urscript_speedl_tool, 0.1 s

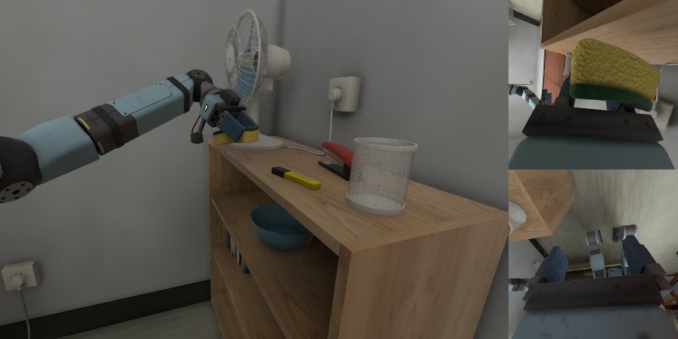R 272 -122 60, 0 100 0, 35 0 -93, 94. L -20 70 571, 69 56 -45, 55 0 84, 46. Camera 950, 1 27 96, 100 -3 0

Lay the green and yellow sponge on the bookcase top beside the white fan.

speedl(in_tool([0.000, 0.000, 0.000, 0.00, 0.00, 0.00]), a=5) # right
rq_move(0) # right
speedl(in_tool([-0.014, 0.187, 0.090, -0.07, 0.00, -0.11]), a=5) # left
rq_move(138) # left
